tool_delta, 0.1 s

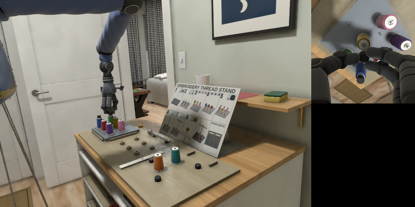R -275 297 1205, -1 100 -1, -21 -1 -98, 9, tips 0 -18 158, 15 14 160, -15 14 160. Camera 422, -2 21 98, 100 8 0

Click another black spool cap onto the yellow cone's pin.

R504500502500500500491t500505498i500495497m500495497
